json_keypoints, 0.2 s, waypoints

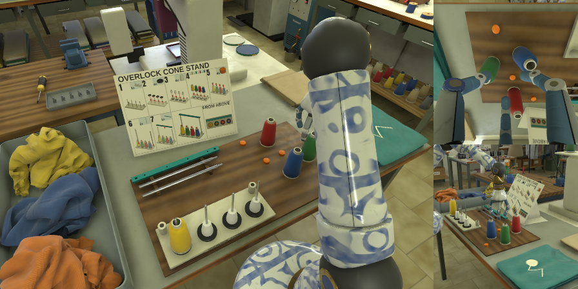R 457 -298 166, -1 1 -100, 51 86 0, 58, tips 0 -37 147, 32 18 147, -32 19 147. Base. Camera 28 261 732, 63 -33 -70, -47 -88 -1
{"arm": {"points": [457.8, -298.9, 285.9, 437.0, -331.4, 165.7, 476.8, -264.2, 166.0], "thumb": [0.0, -37.0, 147.0], "index": [32.0, 18.4, 146.7], "middle": [-32.4, 18.6, 147.2]}, "base": [0.0, 0.0, 0.000]}

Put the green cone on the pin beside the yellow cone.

{"arm": {"points": [463.2, -338.8, 282.6, 443.3, -372.1, 162.5, 483.2, -305.1, 162.7], "index": [32.2, 18.7, 146.7], "middle": [-32.8, 19.0, 147.1]}}
